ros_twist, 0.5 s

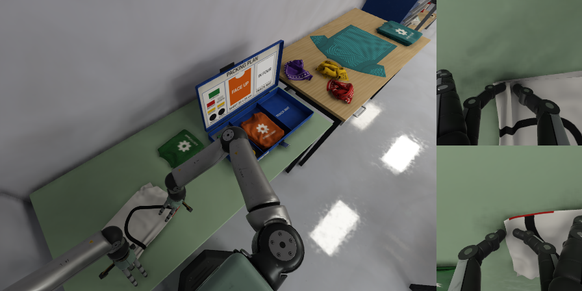R 492 -137 22, 18 5 -98, -22 98 1, 11, tips 0 -15 145, 23 101 130, 0 13 146, -23 97 134. L 413 189 21, -3 24 -97, 99 11 0, 10, tips 0 15 145, 23 -97 134, 0 -13 147, -23 -100 132. Base. Camera 153 -86 1053, 38 -36 -85, -66 -75 3

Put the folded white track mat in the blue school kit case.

right_twist: {linear: {x: 0.002, y: -0.005, z: 0.000}, angular: {x: 0.00, y: 0.00, z: 0.00}}
right_gripper: {position: 0.022}
right_thumb: {thumb_x: 0.000, thumb_y: -0.004, thumb_z: 0.000}
right_index: {index_x: 0.000, index_y: 0.000, index_z: 0.000}
right_middle: {middle_x: 0.000, middle_y: 0.002, middle_z: 0.000}
right_ring: {ring_x: 0.000, ring_y: 0.002, ring_z: 0.001}
left_twist: {linear: {x: -0.011, y: -0.004, z: 0.000}, angular: {x: 0.00, y: 0.00, z: 0.00}}
left_gripper: {position: 0.020}
left_thumb: {thumb_x: 0.000, thumb_y: 0.004, thumb_z: 0.001}
left_index: {index_x: 0.000, index_y: -0.005, index_z: -0.003}
left_middle: {middle_x: 0.000, middle_y: -0.006, middle_z: -0.001}
left_ring: {ring_x: 0.000, ring_y: -0.003, ring_z: -0.002}
cmd_vel: {linear: {x: 0.000, y: 0.000}, angular: {z: 0.000}}
